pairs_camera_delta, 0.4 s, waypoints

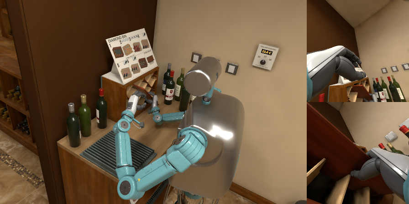R -61 -55 1750, -78 -45 44, 57 -80 19, 4, tips 18 34 125, 24 52 125, 5 55 125. L -51 -11 1269, 51 -14 85, 12 99 9, 29, tips 15 -25 125, 21 -69 126, 4 -69 125. Base. Camera 1053, 10 -85 -52

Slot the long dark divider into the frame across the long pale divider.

R: position x=+0 y=+0 z=+0 rotation rx=+0.0 ry=+0.0 rz=+0.1 grip=+5 thumb thumb_x=+1 thumb_y=-3 thumb_z=+0 index index_x=+2 index_y=+2 index_z=+0 middle middle_x=+0 middle_y=+3 middle_z=+0 | L: position x=+0 y=+0 z=+0 grip=+1 thumb thumb_x=+0 thumb_y=+0 thumb_z=+0 index index_x=+0 index_y=+0 index_z=+0 middle middle_x=+0 middle_y=+0 middle_z=+0 | base forward=+0 left=+0 turn_left=+0.0
